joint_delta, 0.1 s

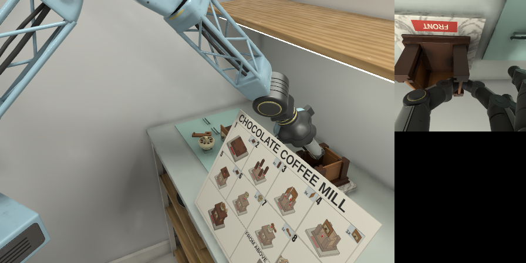R joints 36 44 -2 96 -134 -7 47, 768 -507 892, 50 -29 -81, 58 81 7, 0, tips 0 -13 175, 30 95 176, 0 10 177, -30 95 176. Torso joints 472. Base. Camera -17 -640 1438, 71 47 -52, 51 -85 -8

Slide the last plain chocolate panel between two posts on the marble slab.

R501500501500500500500500t500509496i500500500m500486494r500500500 B500500500
